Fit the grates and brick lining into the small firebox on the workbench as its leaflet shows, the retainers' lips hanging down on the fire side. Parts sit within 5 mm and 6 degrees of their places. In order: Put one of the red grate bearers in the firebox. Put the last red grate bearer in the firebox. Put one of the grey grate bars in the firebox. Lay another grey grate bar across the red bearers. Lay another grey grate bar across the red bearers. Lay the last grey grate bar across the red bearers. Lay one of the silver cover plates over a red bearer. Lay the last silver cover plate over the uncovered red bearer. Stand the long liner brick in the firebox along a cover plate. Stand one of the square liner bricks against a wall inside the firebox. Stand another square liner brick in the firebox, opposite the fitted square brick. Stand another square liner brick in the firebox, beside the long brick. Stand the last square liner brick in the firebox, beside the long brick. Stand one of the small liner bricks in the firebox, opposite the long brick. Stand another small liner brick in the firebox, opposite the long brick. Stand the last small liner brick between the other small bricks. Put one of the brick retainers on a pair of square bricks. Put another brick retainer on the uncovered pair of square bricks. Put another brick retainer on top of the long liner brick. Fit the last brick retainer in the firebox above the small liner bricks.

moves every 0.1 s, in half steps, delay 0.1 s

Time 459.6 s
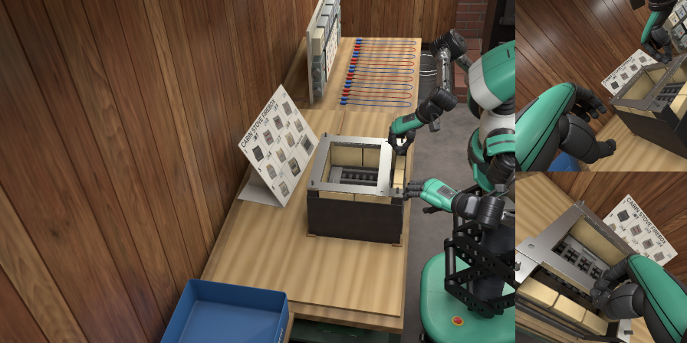C539 R586766587500600507403498525000t515544623i523551625m506551624r490541564l479539558e637718658 L583756516463582543553557438042t515482625i522425626m504425625r487424622l472423609e680778487

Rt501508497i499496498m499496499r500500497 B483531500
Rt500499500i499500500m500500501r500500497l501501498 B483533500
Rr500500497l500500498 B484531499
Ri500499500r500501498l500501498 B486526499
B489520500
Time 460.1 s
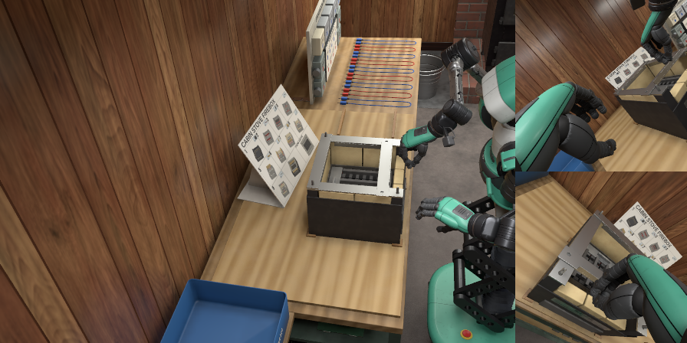C539 R591766568500600507403498525000t515543623i524552625m505551625r490541560l479540554e641718641 L588756497463582544553558438042t515482625i522425626m504425625r487424622l472423609e684778470

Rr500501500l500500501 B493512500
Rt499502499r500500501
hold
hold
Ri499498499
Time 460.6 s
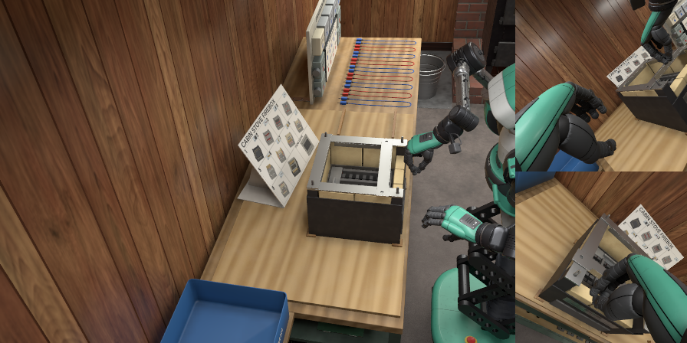C539 R592766562500600507403498525000t515543623i524552626m505551625r490541560l479540554e643718634 L589756491463582544553558438042t515482625i522425626m504425625r487424622l472423609e685778464

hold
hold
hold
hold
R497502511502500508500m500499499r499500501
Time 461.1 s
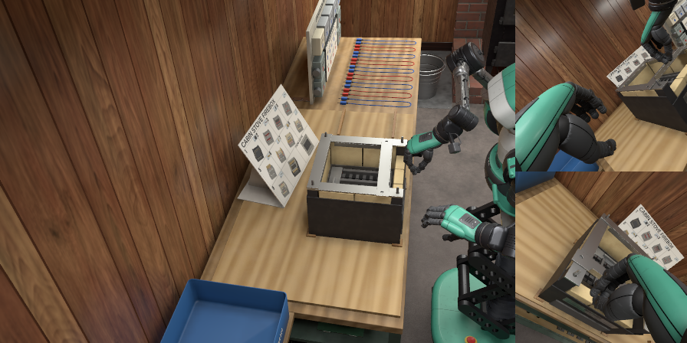C539 R592766562500600507403498525000t515543623i524552625m505551625r490541560l479540554e643718635 L589756491463582544553558438042t515482625i522425626m504425625r487424622l472423609e685778464

R493506522503498518500t500498500i500502500m500503500r500500502l500500501e500498523
R492508533505498528500t499490501i500509501m501510501r500500503l500500503e496502538
R488510542507498533500t499484501i501513501m501515501r500501503l500500503e493506543
R486512549506498540500t500486501i500513500m501513500r500500503l500500503e497504544
R484516552507498544500
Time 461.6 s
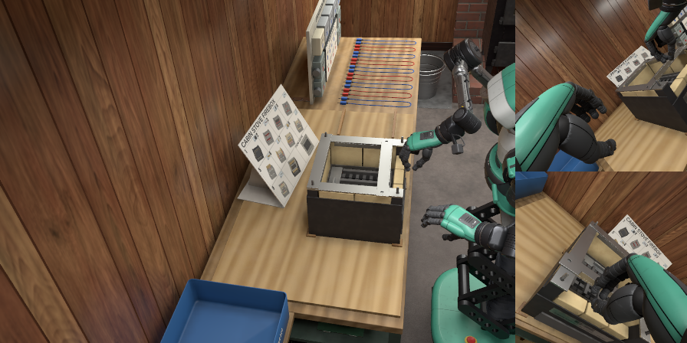C539 R589768569482598510405480524010t514535624i524559626m506559626r490541563l478540557e642718641 L589756491463582544553558438042t515482625i522425626m504425625r487424622l472423609e685778464

R483516554508498546500
R483516554508496546500r500499501
R484516550507498544500l501499501
R487514545506498538500r500499501
R489512536506498530500
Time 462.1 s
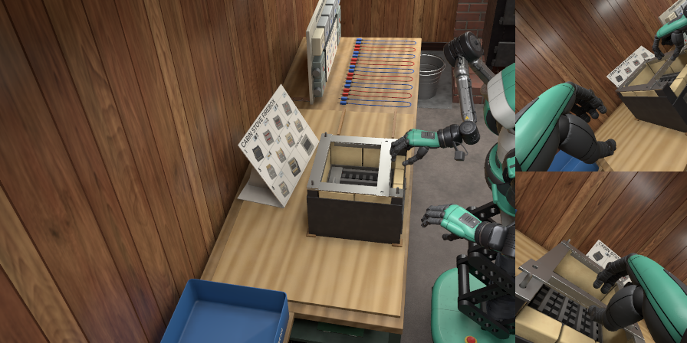C539 R583771583444582515421442519026t515526624i524567625m506567625r490540565l478540559e645716650 L589756491463582544553558438042t515482625i522425626m504425625r487424622l472423609e685778464

R492510527504498522500
R495506514e492506502
R499500504501500504500
hold
hold
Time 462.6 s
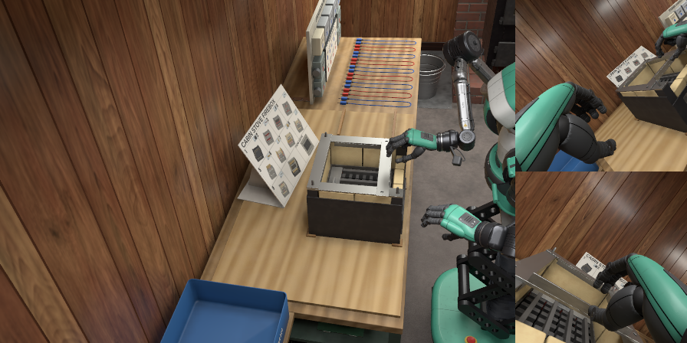C539 R581773588431571516431429516026t515526624i524567625m506567625r490540566l479539560e645717651 L589756491463582544553558438042t515482625i522425626m504425625r487424622l472423609e685778464

R494520502
R488538503
R486546504
R486538504
R483522505
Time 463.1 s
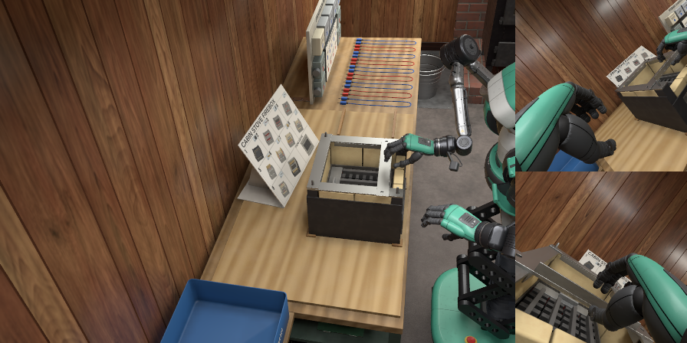C539 R579779589431571516431429516026t515526624i524567625m506567625r490540566l479539560e642719650 L589756491463582544553558438042t515482625i522425626m504425625r487424622l472423609e685778464

R479508506e497504497
R481498505
R485496504
R490492503499500496500
R496488501497500490500
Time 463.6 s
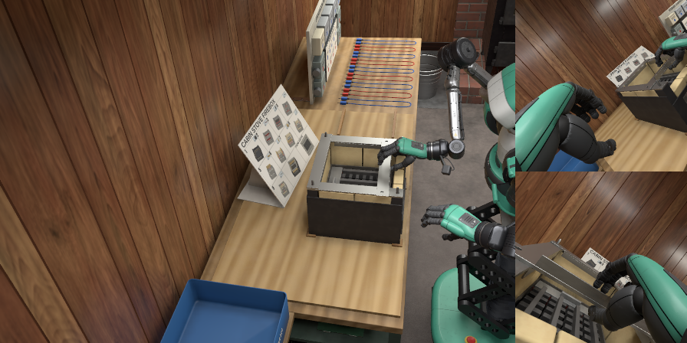C539 R574782590431571516431430516026t515526625i524567625m506567625r490540566l479539560e640721650 L589756491463582544553558438042t515482625i522425626m504425625r487424622l472423609e685778464

R498484501497500488500
R499482502496500486500
R497482503496500485500t501503499
R494482502496500485500t501504499
R496488501
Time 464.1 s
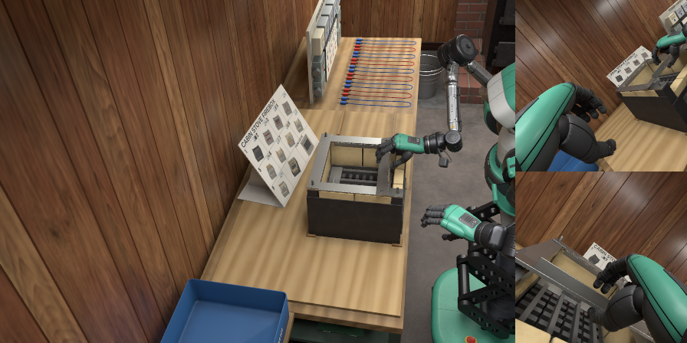C539 R574779590440578514424438518028t515524625i524567625m506567625r490540566l479539560e642721654 L589756491463582544553558438042t515482625i522425626m504425625r487424622l472423609e685778464

Rt500504499
Rt500504499
hold
Rt500504500
R500496500499500496500
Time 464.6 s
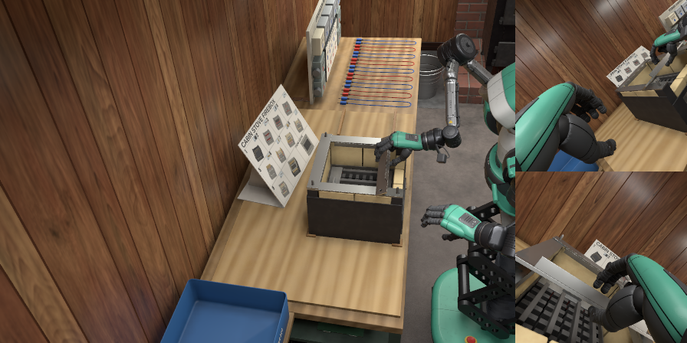C539 R573778590443581513421441518027t515526624i524567625m506567625r490540566l479539560e642721656 L589756491463582544553558438042t515482625i522425626m504425625r487424622l472423609e685778464

R494492502496500486500e504498509
R488488503493502475500t500504499
R485486504491500467500
R483488506491500465500t500504499
R483488506491498467500
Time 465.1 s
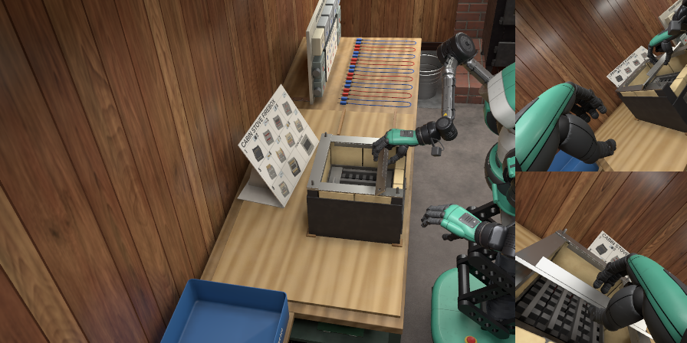C539 R572776591456589510413455521026t515526624i524567625m506567625r490540566l479539560e642722659 L589756491463582544553558438042t515482625i522425626m504425625r487424622l472423609e685778464

R481490505491498467500
R481494505491500467500
R481496505494500469500e486514495
R481498505495500472500t500499500e487512491
R483498505493500475500t500497500
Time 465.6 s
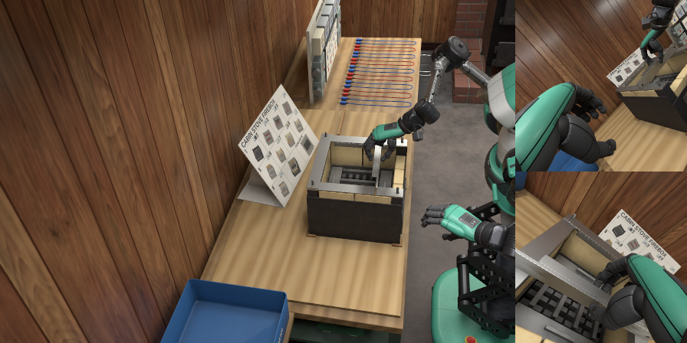C539 R568775592485599504404485523023t515530624i524567625m507567625r490540566l479539560e639726661 L589756491463582544553558438042t515482625i522425626m504425625r487424622l472423609e685778464

R488500503495500481500
R492500502497500488500
R496500501
hold
R500498500500500500500
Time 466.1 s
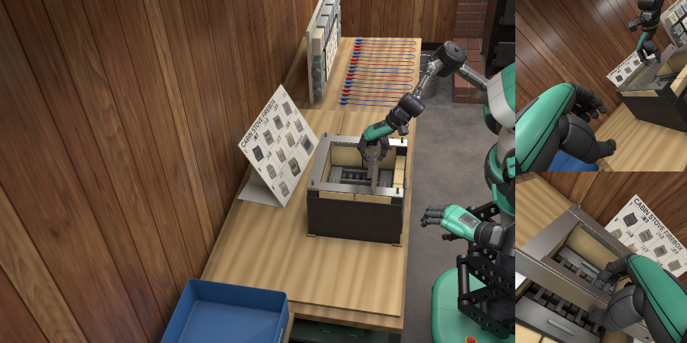C539 R565775592500600500403500523026t515527624i524568625m507567625r490540566l479539560e636729659 L589756491463582544553558438042t515482625i522425626m504425625r487424622l472423609e685778464

hold
hold
R506502498t500496501i500503500m500503500
R510504499t500491501i500509500m499510500
R508506500t500486500i500515500m499517499
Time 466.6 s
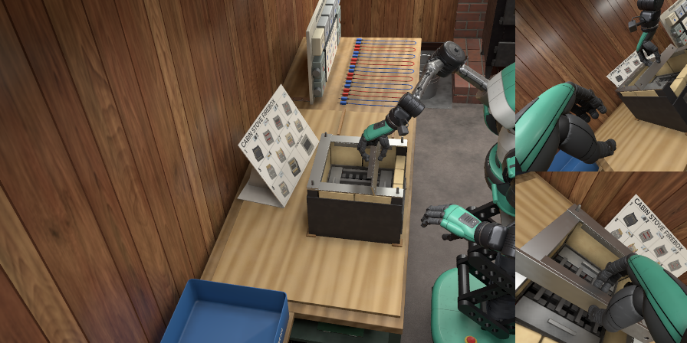C539 R566775592500600500403500523027t515526624i524568625m507568625r490540566l479539560e636729659 L589756491463582544553558438042t515482625i522425626m504425625r487424622l472423609e685778464

R502506499499500498500t500484499i500519499m499521498
R500508500499500496500t500489500i499516499m500512500
R498508501499500496500i500507499m501503500
R499510502499500496500i500498500m501497501
R501510504499500496500
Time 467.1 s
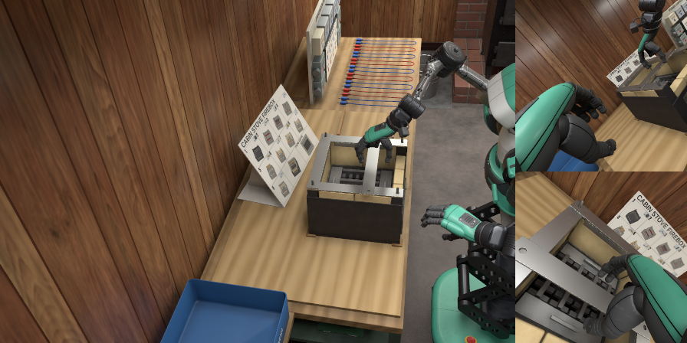C539 R566777592502600499403502523067t515508624i523591625m506589625r490540566l479539560e635730660 L589756491463582544553558438042t515482625i522425626m504425625r487424622l472423609e685778464

R501510504499500496500
R499512504499500496500
R499514504
R501514504499500496500
R503514503
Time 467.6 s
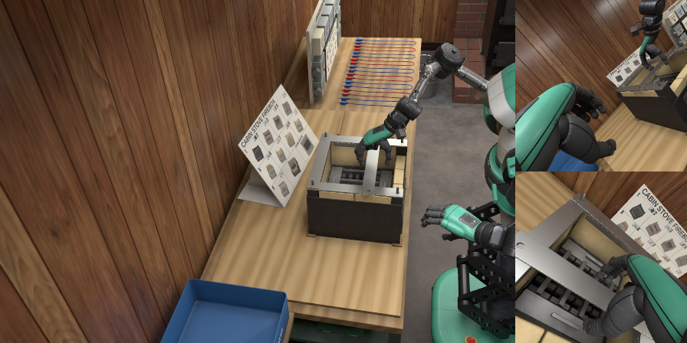C539 R566780593506600499403506523064t515507625i524587625m507587625r490540566l479539560e634732661 L589756491463582544553558438042t515482625i522425626m504425625r487424622l472423609e685778464

R503516503499500496500
R501516504
R499514504499500496500
R497510505
R493504504
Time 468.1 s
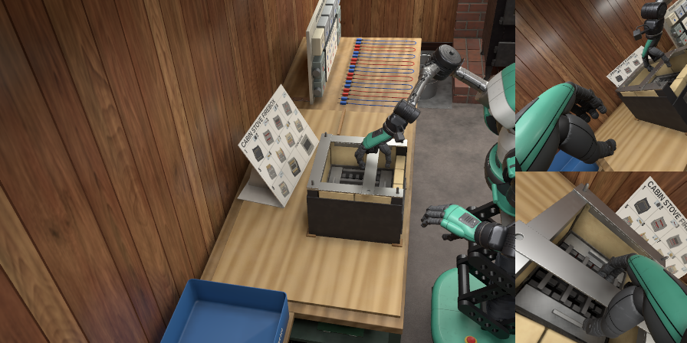C539 R567784594509600498403509523064t515507625i524587625m507587625r490540566l479539560e633734662 L589756491463582544553558438042t515482625i522425626m504425625r487424622l472423609e685778464

hold
hold
hold
R500498500
Rt500501500i500496501m500497500
R498494499501500504500t500507500i500494501m500492500e505490495
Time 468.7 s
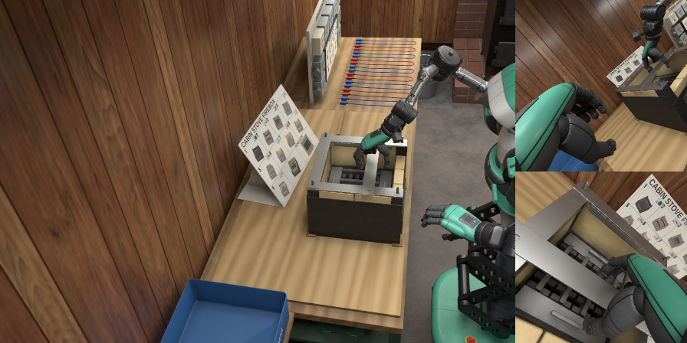C539 R566785594509600498403509523064t515507625i524587625m507587625r490540566l479539560e633734662 L589756491463582544553558438042t515482625i522425626m504425625r487424622l472423609e685778464

R495490495502500508500t500510500i500494500m500490500
R494488493503500510500i500496500m500495500
R494488493503500512500t500503500i500495500m500496500
R497490495504500509500t500499500i500499500m500499500
R497492497503500505500t501506499i500496500m500495499r500500499l500500499
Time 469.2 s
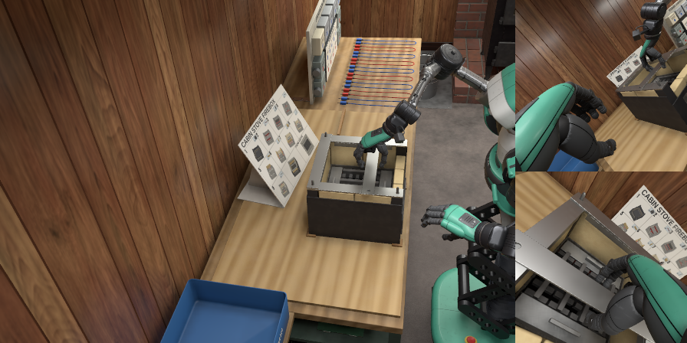C539 R564782593502600500403502523046t515516625i524578626m506577625r490540566l479539560e634732660 L589756491463582544553558438042t515482625i522425626m504425625r487424622l472423609e685778464

Rt500502500m500499500r499500500l500500501
Rt500506499i500496499m500497499l500500499
Rt500498500i500499500m500502500r500500501l500500501
Rt500498500
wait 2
R499498498t500503500i500497500m500498500
Rt500505500i500495500m500496500
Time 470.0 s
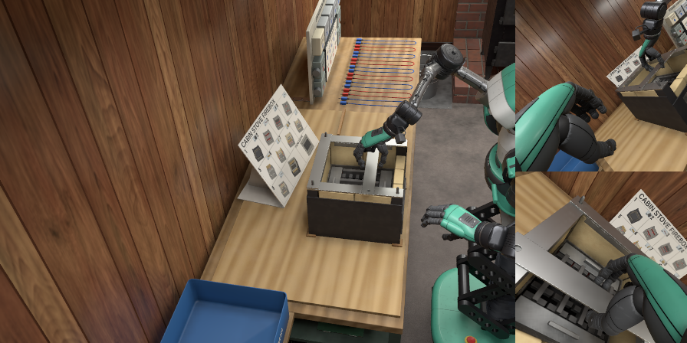C539 R564782593500600501403500523043t515518624i524575626m506576625r490540566l479539560e634731660 L589756491463582544553558438042t515482625i522425626m504425625r487424622l472423609e685778464

Rt500505500i500495500
R500500500t500501500i500495500m500496500
Rt500499500i500499500m500496501
Rm500496501
R502498499t500506499i500496499m500499499l500500499
R504496499t501514497i499492498m500497498r500500498l500500498
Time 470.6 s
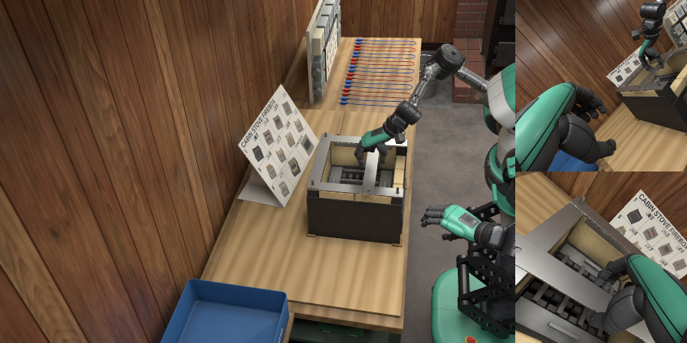C539 R563781592500600501403500523036t515520624i524571626m507571626r490540566l479539560e634731659 L589756491463582544553558438042t515482625i522425626m504425625r487424622l472423609e685778464

R508494498t502521495i499489497m499493496r500500497l501500497
R512492499t502521495i499488497m499491497r500500497
R518492497r500500497l501501497
R524492498m500491497r500500497
R530494496r500500497l501500498
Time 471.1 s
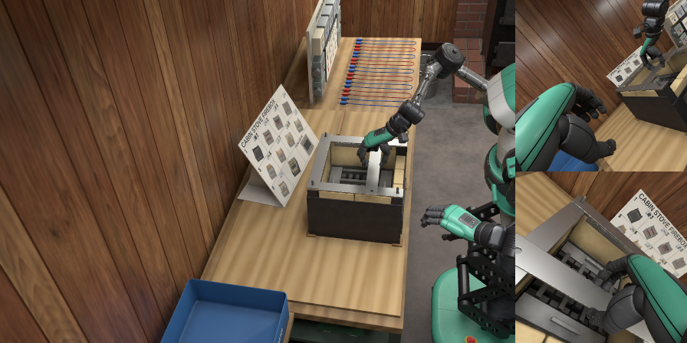C539 R566781592500600501403500523033t515523624i524570625m506571625r490540562l479540556e635731660 L589756491463582544553558438042t515482625i522425626m504425625r487424622l472423609e685778464

R532496496500502500500i498488497r500500497l500500498
R534502495
R534504495500500500500t502516496i498488498m500491498r500501497l500500498e512488507
R532504496
R528504497l500501498
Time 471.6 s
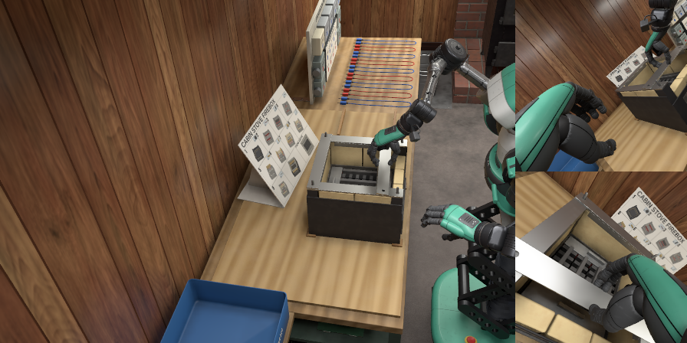C539 R574780591500600500403500524026t515528623i524568626m507569625r491540558l479540553e637728662 L589756491463582544553558438042t515482625i522425626m504425625r487424622l472423609e685778464

R520504499
R514504498m499491497r499501499
hold
Rr500501499l500501499
hold
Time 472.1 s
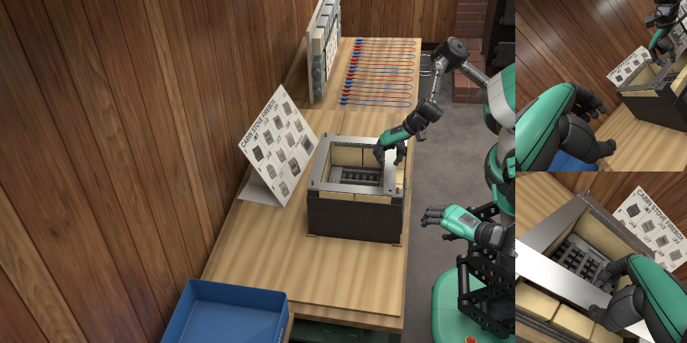C539 R578780590500600500403500524026t515528624i524568626m506569625r490541556l478541551e639727663 L589756491463582544553558438042t515482625i522425626m504425625r487424622l472423609e685778464

hold
R502500501t501509498i499495499m500496499
R502498499t499500500i500499500m500499500l500499501
R500496500t500499500i500501500m500501500
Rt500498500i500502500m500502500
Rt500497500i500503500m500504500
R500502500499500498500t500493501i500508500m500507500r500499502l501499502
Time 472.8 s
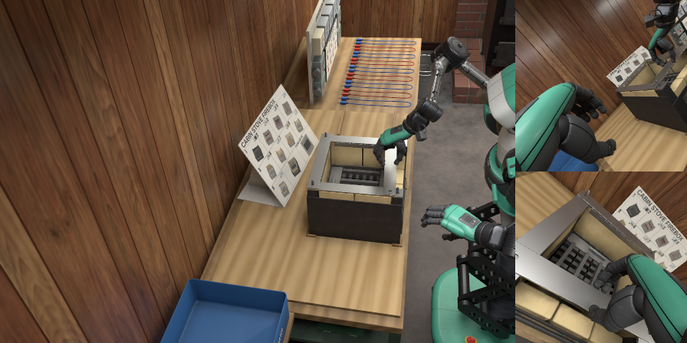C539 R578779590500600501403500523027t514527624i524569626m506570625r490542556l478541552e639727663 L589756491463582544553558438042t515482625i522425626m504425625r487424622l472423609e685778464

R500508500497500490500t501487501i500511500m500511500r500499506l501499504
R498514501495498481500t501487500i500511499m500510500r500499505l500499503
R496518501495496474500m500506500l500499505
R497520503495496472500t500496500r500500502
R499522502495496472500l501500504
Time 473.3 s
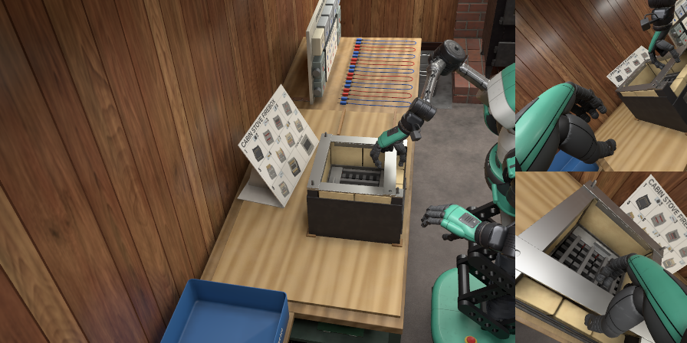C539 R578782590512599498403512522054t515513624i524582625m507582625r490540562l478539556e636730663 L589756491463582544553558438042t515482625i522425626m504425625r487424622l472423609e685778464

R498520501494498477500r500500502l501500502
R498516501495498483500r500500502
R500510500497498488500
R500504500r500500502
R500502500499500498500
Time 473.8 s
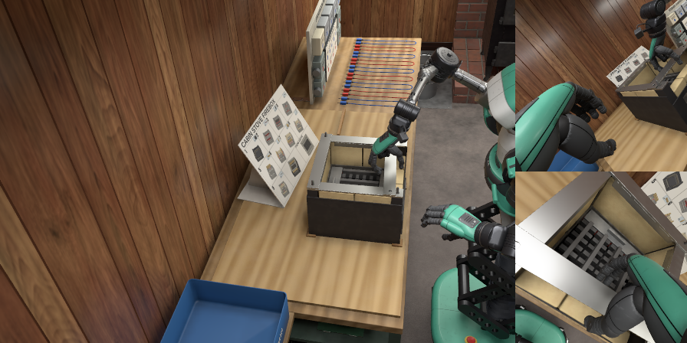C539 R579786590531595495407532519056t515511625i524583625m507582625r491540565l479539560e632736662 L589756491463582544553558438042t515482625i522425626m504425625r487424622l472423609e685778464

hold
hold
Rt500503500i500497500m500497500
Rt500505500i500495500m500495500
Ri500495500m500495500
Rt500504500i500495500m500495500
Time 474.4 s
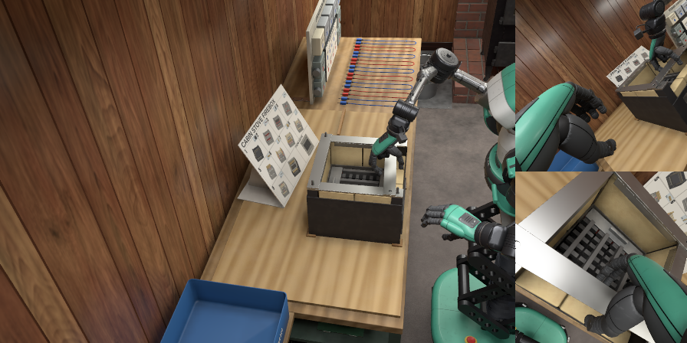C539 R579787590532595494407532519052t515513625i524580625m507580625r491540566l479539560e632736662 L589756491463582544553558438042t515482625i522425626m504425625r487424622l472423609e685778464

Rt500504500i500495500m500495500
Rt500504500i500496500m500495500
Rt500504500i500496500m500495500
Rt500504500i500496500m500495500
Rt500505500i500496500m500495500
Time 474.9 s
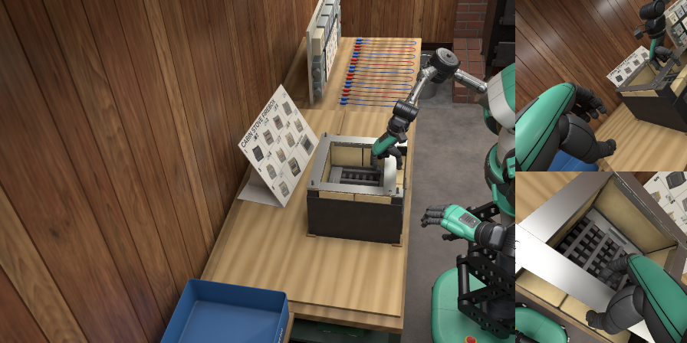C539 R579786590532595494407532519038t515519625i524573625m506572625r491540566l479539560e632736662 L589756491463582544553558438042t515482625i522425626m504425625r487424622l472423609e685778464

Rt500505500i500496500m500495500
Rt500500499i500496500m500495500
Rt500499500i500496500m500495500
Rt500502500i500501500m500499500
Rt500509499i500499500m500499499r499500499l500500499
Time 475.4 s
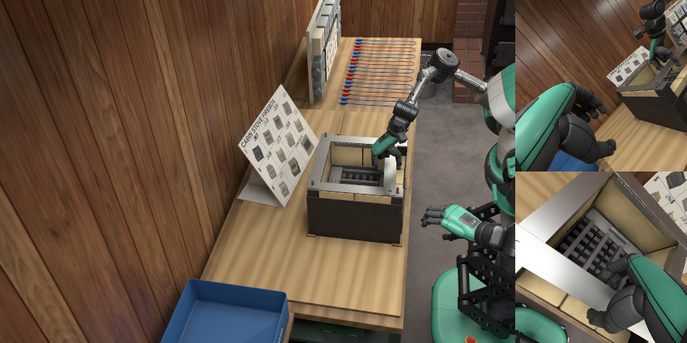C539 R579787590532595495407532519030t515521624i524568625m506565626r491540566l479539560e632736662 L589756491463582544553558438042t515482625i522425626m504425625r487424622l472423609e685778464

Rt501514497i500497499m500498498r499500497l500500498
Rt501515497i499494499m500495498l501500497
Rt501512497r500500497
Ri499492498m499493498r500500497l501501497
hold
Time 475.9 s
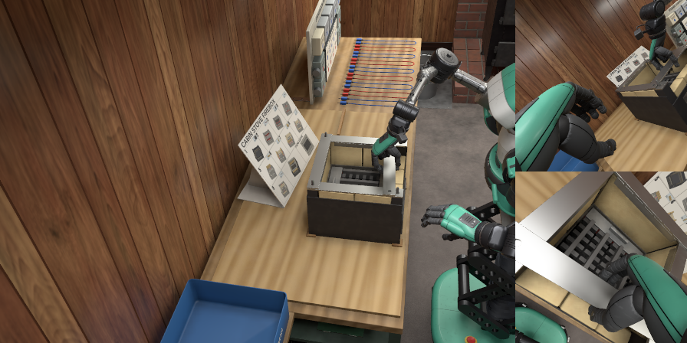C539 R579787590532595495407532519024t515527624i524569625m507564625r490540563l479539557e632736662 L589756491463582544553558438042t515482625i522425626m504425625r487424622l472423609e685778464

Rt501509498r500500497l500500498
Rm500496498r500501497l500500498
hold
Rm500497499r500501498l500501498
hold
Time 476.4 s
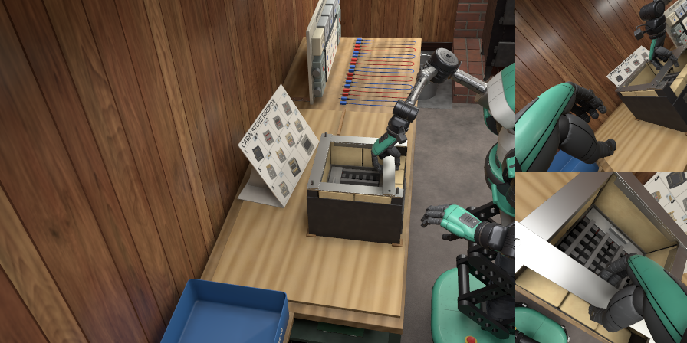C539 R579787590532595494407532519021t515528623i524567625m506562624r490541559l479540553e632736662 L589756491463582544553558438042t515482625i522425626m504425625r487424622l472423609e685778464

hold
Ri499493498r500501498l500501499
hold
R500496500
R500494500e503492497
R500490500500502500500
R500488500
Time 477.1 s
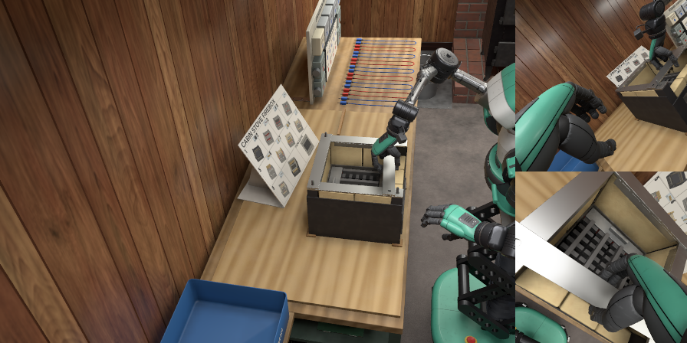C539 R579787590532595495407532519021t515528623i523567624m506561624r490542556l478541551e632736662 L589756491463582544553558438042t515482625i522425626m504425625r487424622l472423609e685778464

R499490502500504500500
R499490502501506502500
hold
R500490500500504500500
hold
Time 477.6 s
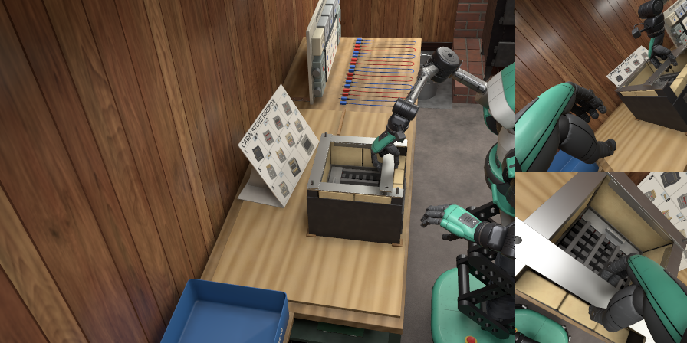C539 R578785591531595493408532522021t515528623i523567624m506562624r490542556l478541551e632735661 L589756491463582544553558438042t515482625i522425626m504425625r487424622l472423609e685778464

hold
hold
R502490501502500499500
R504484501
R504478499503498497500
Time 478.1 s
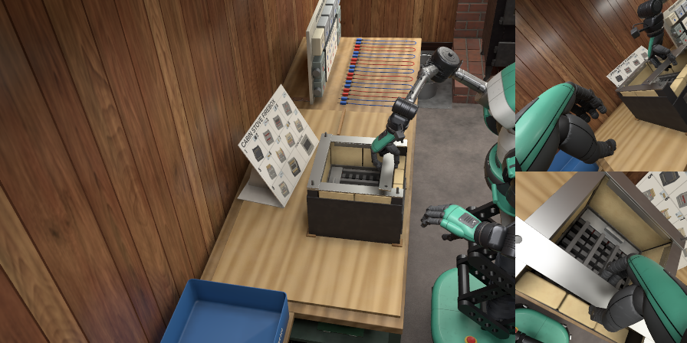C539 R578784591532595494408532523021t515528623i523567624m506562624r490542556l478541551e632734660 L589756491463582544553558438042t515482625i522425626m504425625r487424622l472423609e685778464

R506476498
R506478498503500495500t500509498r500501500l500501499
R506480498503500495500
R504486499503500497500
hold
